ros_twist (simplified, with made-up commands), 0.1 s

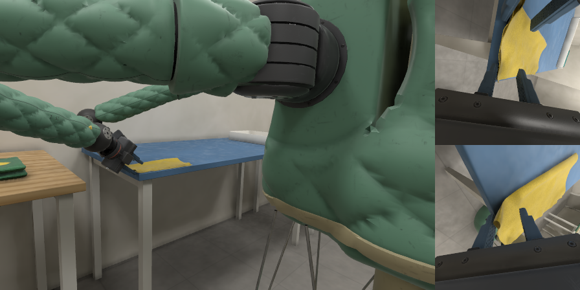R 772 164 821, -31 -56 -77, -1 -81 59, 42. L 681 174 823, 30 -75 -59, -1 -62 79, 34. Base. Camera -145 581 1040, 70 -70 -14, -70 -71 4

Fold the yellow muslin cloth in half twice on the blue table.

right_twist: {linear: {x: -0.001, y: 0.002, z: 0.024}, angular: {x: 0.00, y: 0.00, z: 0.00}}
right_gripper: {position: 0.042}
left_twist: {linear: {x: -0.002, y: 0.002, z: 0.021}, angular: {x: 0.00, y: 0.00, z: 0.00}}
left_gripper: {position: 0.034}
cmd_vel: {linear: {x: 0.000, y: 0.000}, angular: {z: 0.00}}
